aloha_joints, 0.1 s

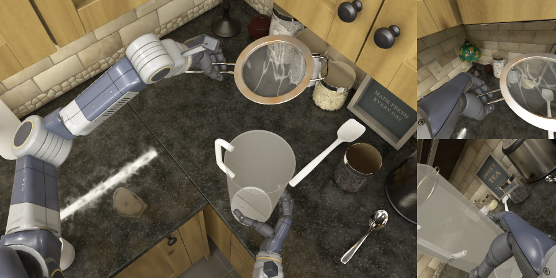R joints 7 27 -57 69 41 3 70, 564 160 1018, 17 98 -4, 99 -17 0, 96, tips 15 -20 118, 21 110 122, 4 110 123, -13 107 121, -28 103 103. L joints 59 86 -58 79 55 -78 68, 630 403 1242, 37 -29 -88, -68 -73 -5, 7, tips 16 -33 125, 24 -59 125, 6 -51 125, -10 -41 61, -21 -40 55. Torso joints 672. Camera 290 -41 1913, 27 41 -87, 79 -61 -4
[1.028, 1.497, -1.013, 1.373, 0.954, -1.368, 1.178, 0.08, 0.016, -0.033, 0.125, 0.024, -0.059, 0.125, 0.006, -0.051, 0.125, -0.010, -0.041, 0.061, -0.021, -0.040, 0.055, 0.123, 0.477, -0.987, 1.201, 0.709, 0.056, 1.230, 1.00, 0.015, -0.020, 0.118, 0.021, 0.110, 0.122, 0.004, 0.110, 0.123, -0.013, 0.107, 0.121, -0.028, 0.103, 0.103, 0.672]

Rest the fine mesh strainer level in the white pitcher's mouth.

[0.991, 1.560, -0.969, 1.383, 1.059, -1.442, 1.084, 0.00, 0.017, -0.037, 0.124, 0.023, -0.056, 0.125, 0.006, -0.052, 0.125, -0.010, -0.041, 0.060, -0.021, -0.040, 0.055, 0.121, 0.476, -0.985, 1.201, 0.709, 0.055, 1.230, 1.00, 0.013, -0.014, 0.120, 0.020, 0.103, 0.124, 0.004, 0.108, 0.123, -0.012, 0.104, 0.122, -0.028, 0.103, 0.103, 0.673]
